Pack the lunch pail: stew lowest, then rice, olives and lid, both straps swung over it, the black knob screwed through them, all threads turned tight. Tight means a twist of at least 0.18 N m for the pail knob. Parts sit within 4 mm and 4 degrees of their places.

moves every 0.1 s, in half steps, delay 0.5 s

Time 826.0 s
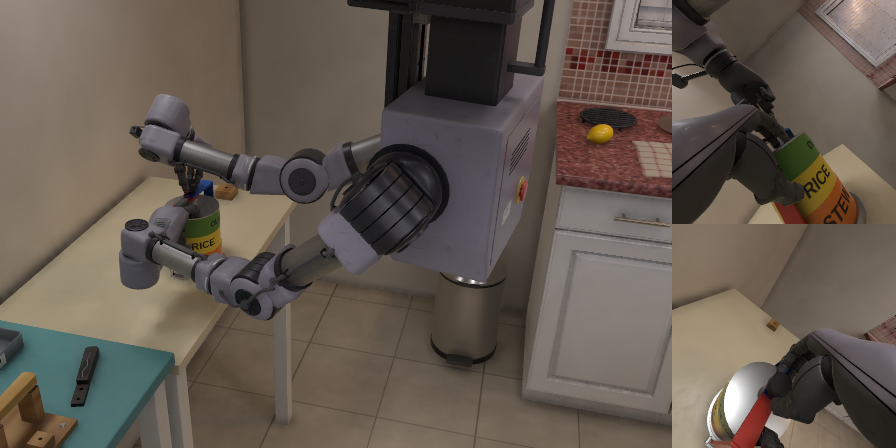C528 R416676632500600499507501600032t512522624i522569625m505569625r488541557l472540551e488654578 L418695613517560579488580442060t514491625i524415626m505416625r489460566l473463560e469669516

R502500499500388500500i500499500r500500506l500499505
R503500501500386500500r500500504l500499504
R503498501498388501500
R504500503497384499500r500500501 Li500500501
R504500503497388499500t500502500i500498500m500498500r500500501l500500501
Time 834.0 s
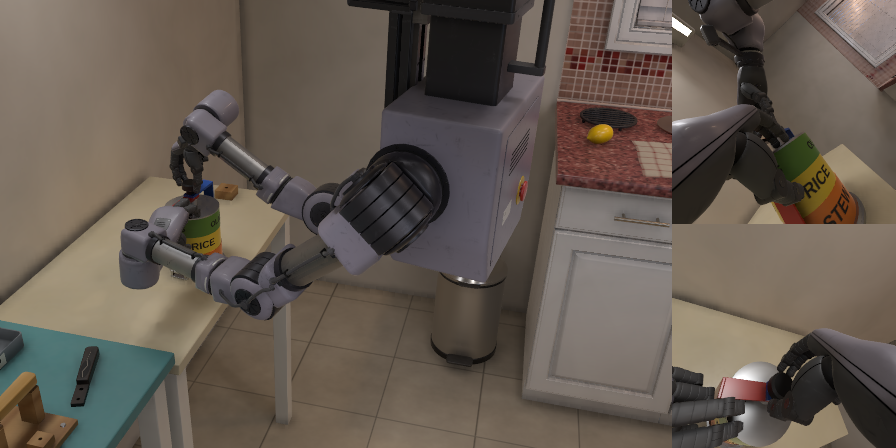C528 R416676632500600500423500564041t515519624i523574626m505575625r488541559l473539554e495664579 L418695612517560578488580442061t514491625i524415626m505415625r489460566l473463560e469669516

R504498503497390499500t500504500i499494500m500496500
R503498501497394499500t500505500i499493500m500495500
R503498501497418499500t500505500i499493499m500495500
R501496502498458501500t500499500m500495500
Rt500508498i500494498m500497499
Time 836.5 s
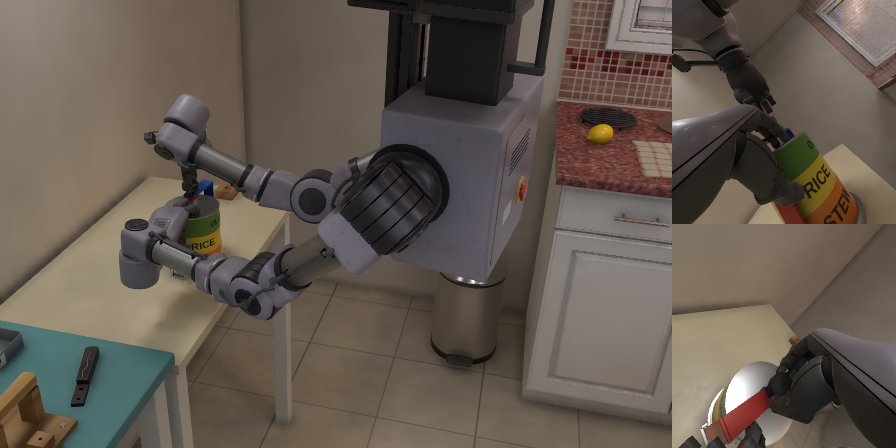C528 R415676632500600499508501600028t513524624i522566625m505568625r488543555l472540551e487651579 L418695613517560579488580442060t514491625i524416626m505416625r489460566l473463560e469669516

R502502499499500498500i500501500m500501499 Lm500505500
Rt500496500i500504500m500504500
Rt500497500i501507500m500505500r500498505l500499503
Rr500497506l500499505
R500500500500486500500i500502499m500501500r500497507l500498505
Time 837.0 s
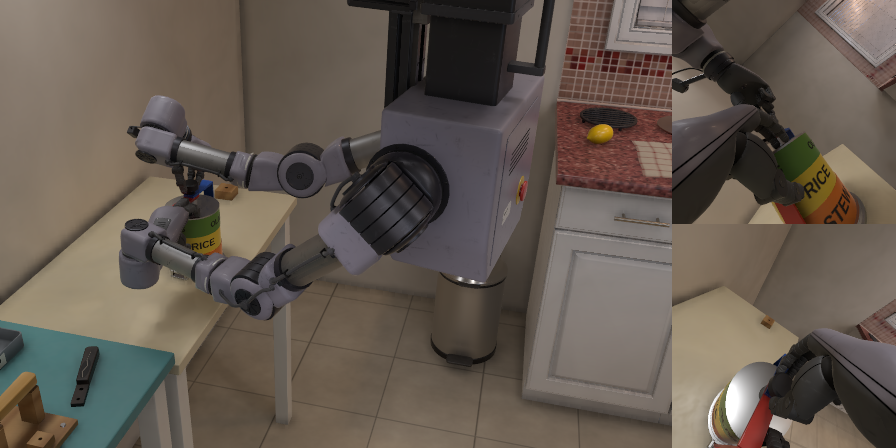C528 R416676632499600500532500595032t514522624i522569626m505570625r488543555l472539552e483644581 L418695612517560579488580442060t514491625i524415625m505416625r489460566l473463560e469669516

R499500498498444501500t501500500r500500506l500499504
R501500497500408500500i500499500l500500503
R504500498500390500500
R504500498500386500500r500500501 Lm500506499
R503500501503386501500
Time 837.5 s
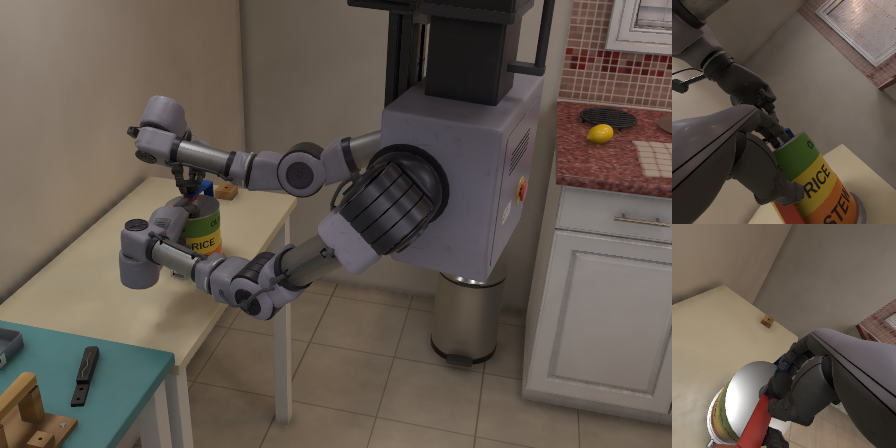C528 R416676632500600500529500596041t514519624i523575625m505575625r489540561l473538556e484645581 L418695613517560578488580442061t514491625i524415626m505415626r489460566l473463560e469669516

R503500501503388501500
R502500499500386500500
R502498499498388501500
R502498499498388501500
R503498501500386500500
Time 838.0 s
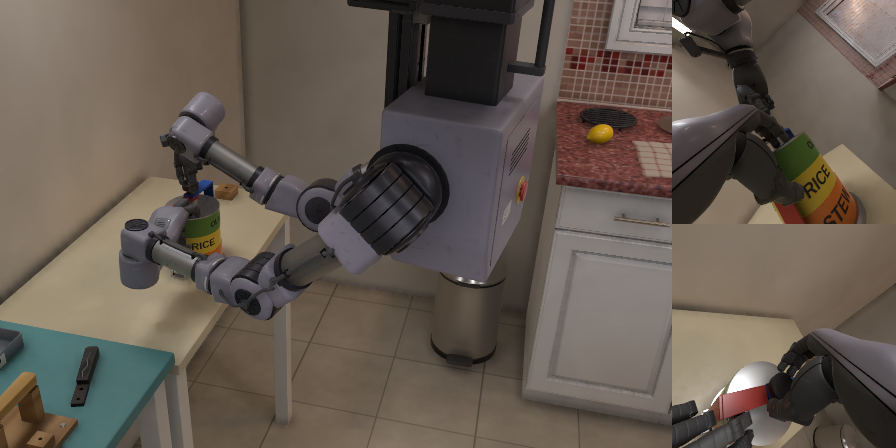C528 R416676632500600500439500579040t515519624i523574625m505575625r489540566l473538559e495663578 L418695613517560578488580442060t514491625i524415626m505416625r489460566l473463560e469669516

R503500501499384498500
R503500501497386499500t500502500i500497500m500498500
R503498501497390499500t500504500i500495500m500495500 Li500501499
R504498503497404499500t500504500i500495500
R503498501497440499500t500499500i500495500m500496500
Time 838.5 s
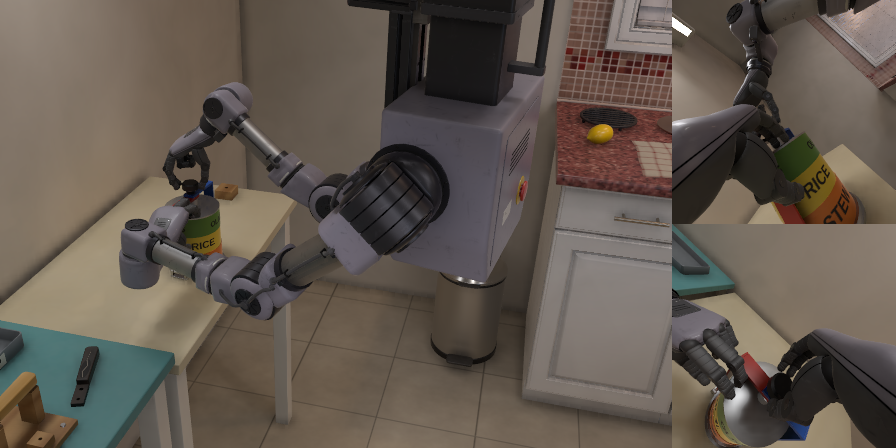C528 R416676632500600501401500487040t515519624i523574625m505575625r489540566l473538559e499664596 L418695613517560578488580442060t514491625i524415626m505416625r489460566l473463560e469669516

R502498499497476499500i500498500m500496500
Rt500507499i500495499m500497499 Li500500501
R503500501500508500500t502525494i499488497m500491497r500500498l500500498
R500500500502544499500t504538486i498481494m500484493r500500497
R499500498502582499500t504539484i498479493m500482492l500500497
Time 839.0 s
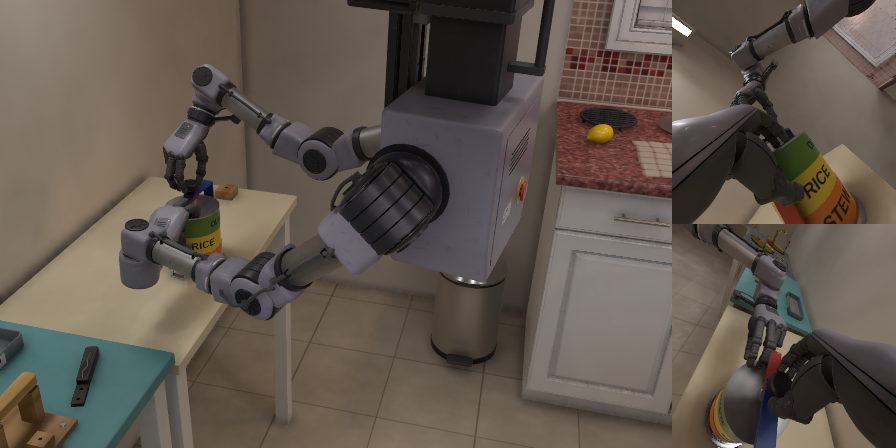C528 R416676632500600500446500416033t515522624i523570626m505570625r489540566l473538559e491644610 L418695613517560579488580442060t514491625i524416625m505416625r489460566l473463560e469669516

R500500496500604500500i498477492m500480491r500500497
R499500498498612501500t506536485m500481492r500500497l500500498
R499500498500612500500t507533487i498480493m500483493l500500498
R497500499500610500500t507530489i499483495m500485494r500500497l500500498
R496500497500614500500t506526492i499485496m500488496l500501498 Li500500499
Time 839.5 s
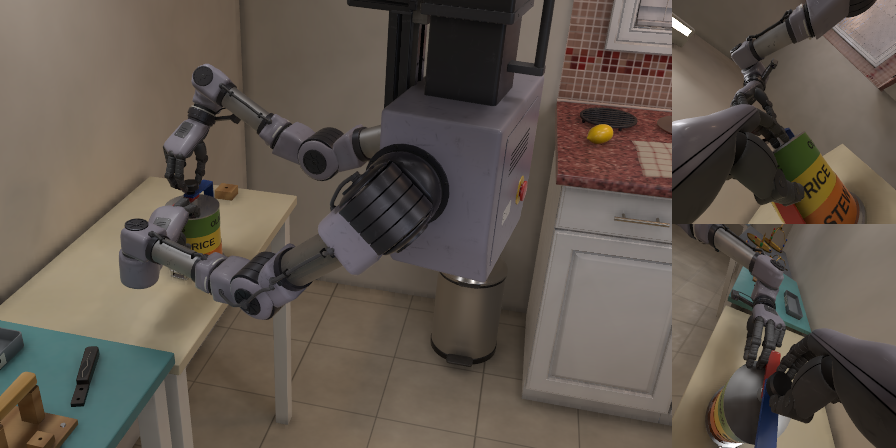C528 R416676632501600501425501434028t514525624i522569625m505568625r489540563l473538557e495653608 L418695613517560578488580442060t514491625i524416626m505416625r489460566l473463560e469669516

R497500499502612499500t505523493i499487496m500489496r500501497l500501498
R497500499504612498500t505521494l500501498
R496500497504610498500t504519495i499488497m500491497r500501498l500501498 Lm500505500
R497500499502612499500t504520495r500501499
R497500499502610499500t504523493i499487496m500490496r500501499l500501499
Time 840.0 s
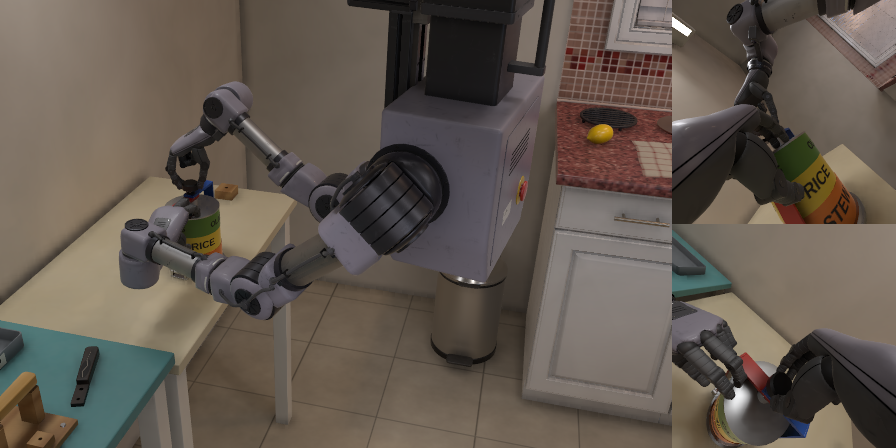C528 R416676632500600499405500531028t514525624i522568625m505568625r489540559l473538554e498666588 L418695613517560578488580442060t514491625i524416626m505416625r489460566l473463560e468669516

R497500499502610499500t505525492i499486496m500489496r500501499 Li500500501
R496500500501606497500t504521494i499489497m500491497
R497500499501576497500t502508499i500496499m500496499
Rt501499500i500501500m500499500r500499501
R497500499500468500500m500501500
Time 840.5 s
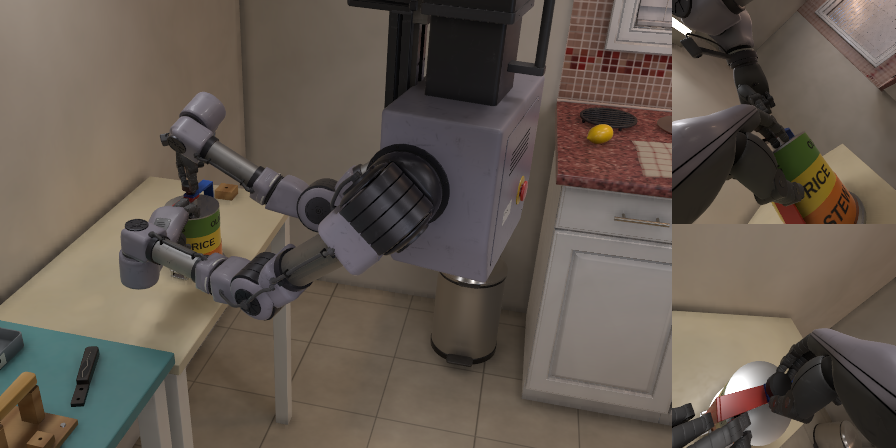C528 R416676632499600499478501598029t514524624i522568625m505568625r488542556l472540551e491658577 L418695612517560579488580442060t514491625i524416625m505416625r489460566l473463560e469669516

R497502499500416500500t502499500i500501500
R501502497500392500500t502499500i500501500m500500499
R503502496500386500500t501498500i500503500m500501499
R504500498502388499500t500496500i500505500m500504500r500500502l500499502 Lm500506500
R503500501502388499500t500497500m500505500r500499505l500499504
